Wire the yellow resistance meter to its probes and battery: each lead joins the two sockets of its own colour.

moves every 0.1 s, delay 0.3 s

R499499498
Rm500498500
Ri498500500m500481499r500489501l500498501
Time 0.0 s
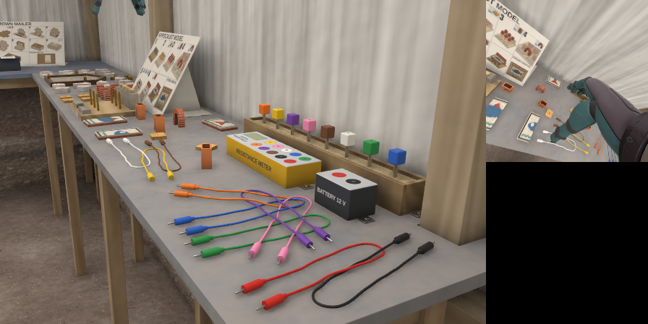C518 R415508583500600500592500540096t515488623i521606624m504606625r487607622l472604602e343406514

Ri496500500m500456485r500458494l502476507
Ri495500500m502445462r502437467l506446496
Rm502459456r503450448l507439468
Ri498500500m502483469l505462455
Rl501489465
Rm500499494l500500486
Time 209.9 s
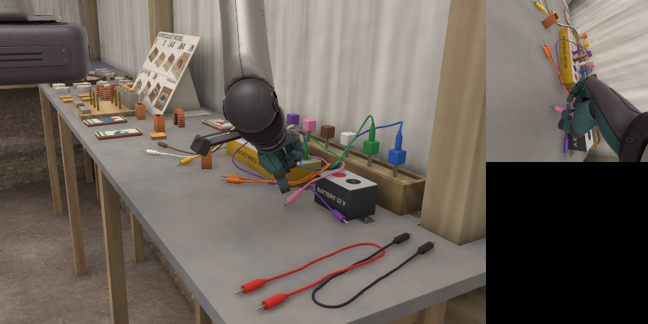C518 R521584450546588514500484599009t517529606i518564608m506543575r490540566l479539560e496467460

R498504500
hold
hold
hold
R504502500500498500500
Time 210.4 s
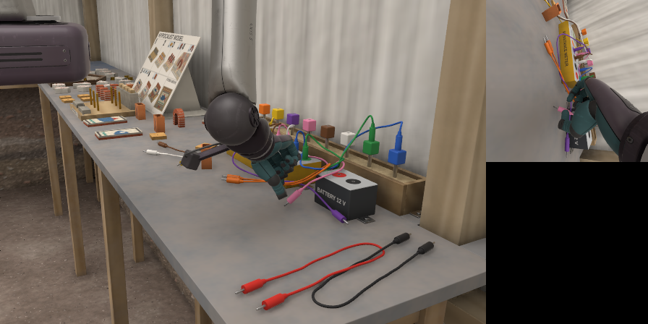C518 R521586451551585513503483598009t517529606i518564608m506543575r490540566l479539560e497469459

R509505500501495501500
R513507500501494501500
R514508500501495501500
R513509501500497501500
R511509502
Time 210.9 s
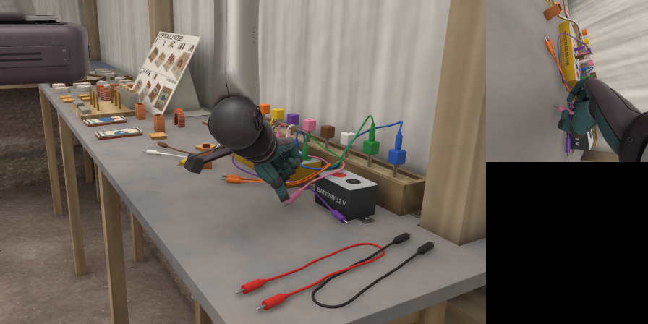C518 R524588451550585516499482598009t517529606i518564608m506543575r490540566l479539560e498471459

R508506501
hold
hold
hold
Rt500505500i500495500
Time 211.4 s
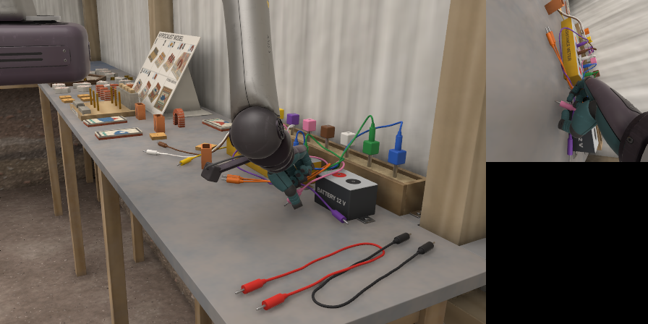C518 R528591452549586517497482598009t517529606i518564608m506543575r490540566l479539560e498474458

hold
Ri501495500
Rt500502500i501495500
Ri501495500
Rt500501498i500496498m500500499
Rt501511493i502489492m500500497r500500498l500500498
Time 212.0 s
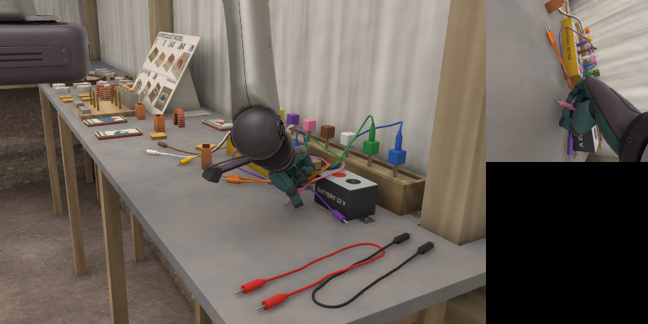C518 R528591452549586517497482598002t517534607i519558609m506543575r490540566l479539560e498474458

Rt503519487i504483486r500500497l501500497
R499498500t503521487i504481486m500500497
R499492500t503521488i504480487m500500497r500500497l501501497
R499485500500500498500t503521488m500500497r500500497
R499477500500501494500m500500497l500500498
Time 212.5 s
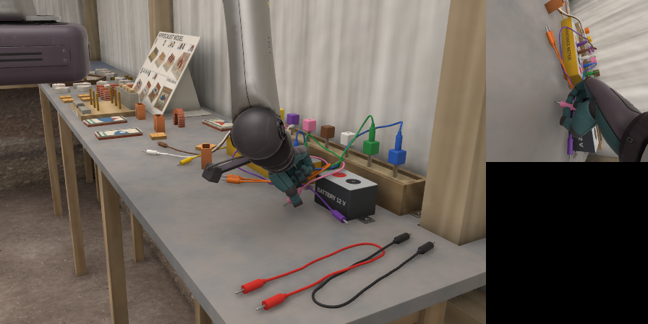C518 R528590452549586517497482598000t518536605i519556606m506543571r491540563l479539557e498474458

R499474500500501491500t504522486m500500497r499500497l500500498
R499480499
Rm500500497r500501497l500501498
hold
R499498500501500499500
